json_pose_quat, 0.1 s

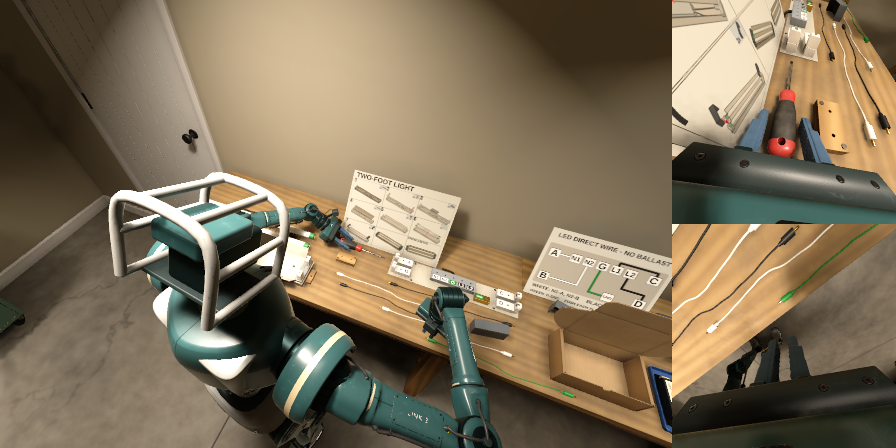R 398 -358 132, -1 -1 -100, -16 -99 1, 14. L 592 84 23, 20 -82 -53, -97 -24 1, 43. Base. Camera -67 -337 1050, 52 39 -76, 61 -80 1
{"right": {"position": [0.398, -0.358, 0.132], "rotation": [0.003, 0.997, -0.079, -0.007], "gripper": 0.014}, "left": {"position": [0.592, 0.084, 0.023], "rotation": [0.301, 0.691, -0.537, 0.377], "gripper": 0.043}, "base": [0.000, 0.000, 0.000]}

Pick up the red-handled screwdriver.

{"left": {"position": [0.593, 0.081, 0.017], "rotation": [0.301, 0.692, -0.537, 0.377]}}
